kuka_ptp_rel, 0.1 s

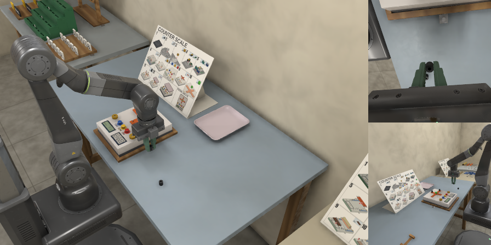R joints 4 6 113 -1 61 -92, 340 -87 112, 0 -1 -100, 100 -2 0, 15. Torso joints 382. Base. Camera -114 -931 1050, 44 61 -65, 80 -60 -1

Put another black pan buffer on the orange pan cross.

PTP_REL {A1 -5.49, A2 0.40, A3 -0.41, A4 -0.02, A5 0.03, A6 5.50}
GRIP(0.0)
